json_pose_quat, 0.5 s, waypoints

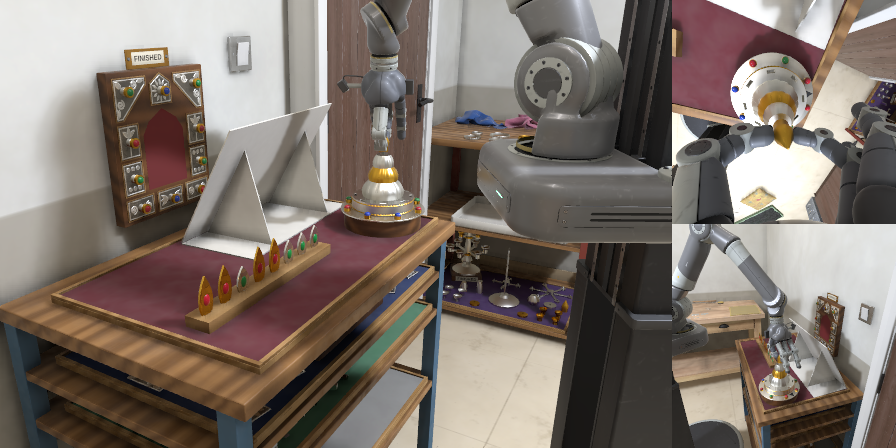R 293 -461 205, -3 -14 -99, -20 -97 15, 19, tips 0 -23 157, 30 94 176, 0 19 160, -30 94 176. Base. Camera 380 871 486, 2 -94 -34, -100 -2 0
{"arm": {"position": [0.293, -0.461, 0.205], "rotation": [0.073, 0.992, -0.100, -0.008], "gripper": 0.019, "thumb": [0.000, -0.023, 0.157], "index": [0.030, 0.094, 0.176], "middle": [0.000, 0.019, 0.160], "ring": [-0.030, 0.094, 0.176]}, "base": [0.000, 0.000, 0.000]}

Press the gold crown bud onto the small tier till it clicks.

{"arm": {"position": [0.293, -0.461, 0.196], "rotation": [0.072, 0.992, -0.099, -0.008], "gripper": 0.004, "thumb": [0.000, -0.013, 0.152], "middle": [0.000, 0.002, 0.151]}}
